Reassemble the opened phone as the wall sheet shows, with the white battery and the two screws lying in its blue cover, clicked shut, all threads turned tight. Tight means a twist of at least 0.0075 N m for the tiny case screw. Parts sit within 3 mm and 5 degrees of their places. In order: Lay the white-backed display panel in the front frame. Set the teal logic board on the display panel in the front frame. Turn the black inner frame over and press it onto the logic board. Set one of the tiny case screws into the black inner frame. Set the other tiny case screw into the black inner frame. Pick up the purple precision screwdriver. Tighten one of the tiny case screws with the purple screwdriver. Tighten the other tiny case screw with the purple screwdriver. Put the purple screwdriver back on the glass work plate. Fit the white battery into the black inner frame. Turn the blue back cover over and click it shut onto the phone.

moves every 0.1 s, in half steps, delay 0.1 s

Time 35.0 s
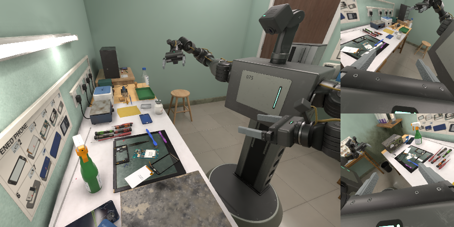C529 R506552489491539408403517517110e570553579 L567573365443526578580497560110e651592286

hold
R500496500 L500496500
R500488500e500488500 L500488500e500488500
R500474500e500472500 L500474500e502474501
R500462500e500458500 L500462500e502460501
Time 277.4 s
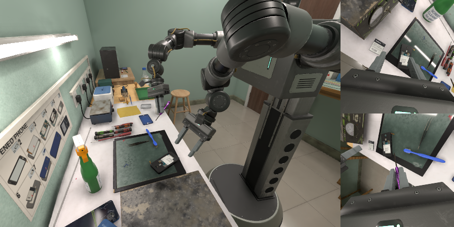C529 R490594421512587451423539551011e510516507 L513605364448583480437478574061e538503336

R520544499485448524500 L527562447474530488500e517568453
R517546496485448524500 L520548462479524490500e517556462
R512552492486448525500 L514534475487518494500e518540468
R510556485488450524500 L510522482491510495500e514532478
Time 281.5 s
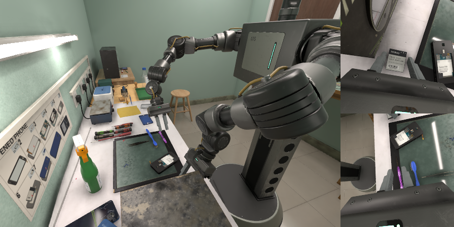C529 R493616416524581447408501460024e510526498 L513633350451584476455500590057e549534317

L500500500500500500497
hold
L502498501500500500497
hold
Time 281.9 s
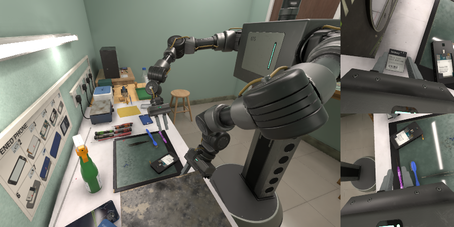C529 R493616416524581447408501460024e510526498 L513633350451584476455500590050e549534317

L500500500
hold
hold
hold
R496494507504508498540 L502478501
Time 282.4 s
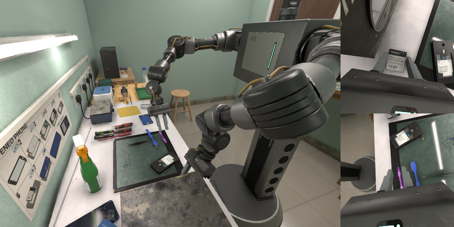C529 R493616416524581447408501460024e510526498 L513633350451584476455500590049e549534317

R493486515511520494540 L505458507500498500500
R486478522516532488540 L520442528500494500500
R482474530519540484540 L535438554500490500500e438450587
R480470538523546483528 L530438579500486500500e414422645
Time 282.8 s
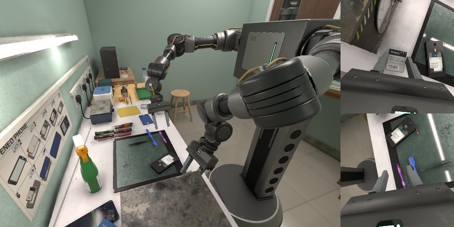C529 R491614418521584450404508473051e510524499 L515626352452584475454500589049e547530319

R479470540526550483500 L511446591497480500500e417414685
R479472540524552484500 L474470591497476500500e443438670
R479476537523552486500 L441498581498478499500e469478621
R480482535523552486500 L421524558500482497500
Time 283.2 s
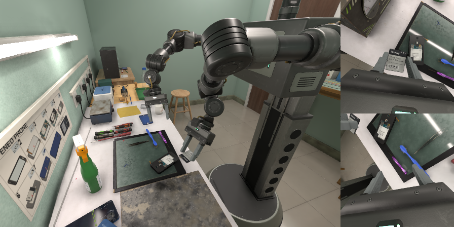C529 R486607427514590459404522515079e510518502 L515616371455584468442500581049e532515350

R477478533523554486500 L414530542500486500500
R480484535522554487500 L427536527500490500500
R480486538520556489500 L445534518500494500500
R479490540521556491500 L470528511e500534506
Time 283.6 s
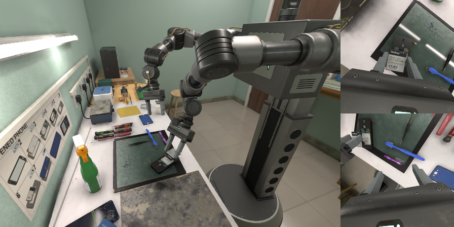C529 R482603434509595469420526554079e510515504 L499622379460584464434501575049e530520362

R480490538519556493500 L492524503
R480492535519556493500 L498518499
R480494535518556494500
R479498537517556496500 L500502500
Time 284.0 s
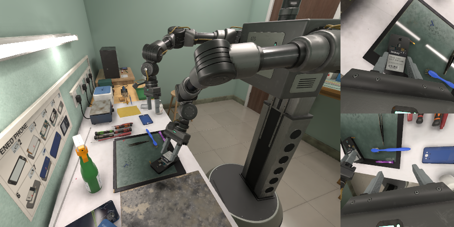C529 R477602443504598480450520584079e510514504 L496626380460584464434501575049e530525363

R479500540517556499500
R480504538517558499500
R480504535516558500500
R481506537514558502500e501494490
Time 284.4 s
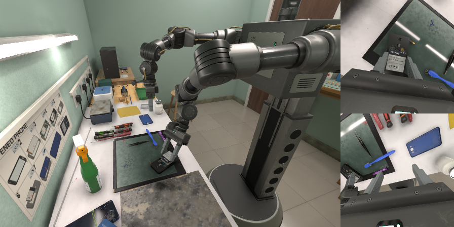C529 R473602451499600490489509599079e510514503 L496626380460584464434501575049e530525363

R479508540515558505500e501488490
R479512540515556505500e500496484
R480514538513558506500e500500484
R479516537513558509500e499504486
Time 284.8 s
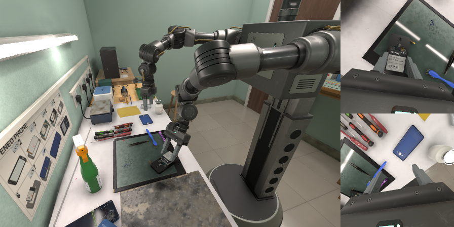C529 R469604459495600502530500595079e510513500 L497626380460584464434501575049e530526363

R480518538513558509500e500512482
R480522538512558510500e499518483
R480524538511556512500e499514483
R481528537509552513500e500520484
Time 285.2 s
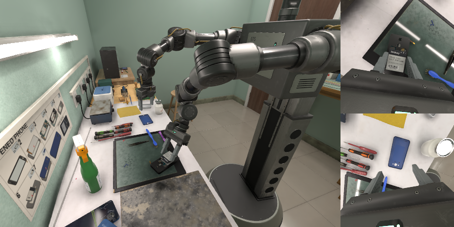C529 R465607466492599512563496577079e510515497 L496626380460584464434500575049e530525363

R482526532509550513500e499526480
R485522527508542512500
R490518521506532508500
R491510516505522507500 L500498500
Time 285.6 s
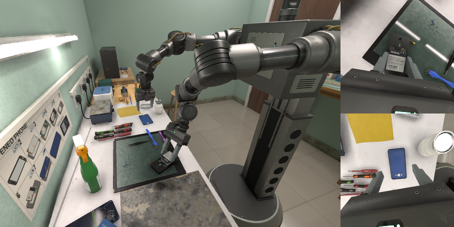C529 R461613473489597523588499548079e510520493 L496627380460584464434501575049e530526363

R496506510502514504500
R499502504502506501500
hold
hold
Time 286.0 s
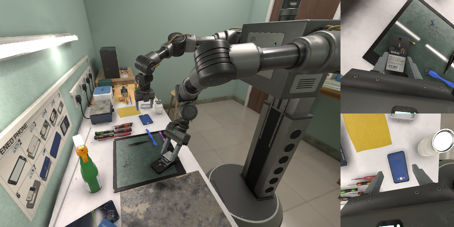C529 R460614475489596525592500540079e510523492 L496626380460584464434501575049e530525363

hold
L497502497497500503500
L495506496496500507500
L495508496496500507500
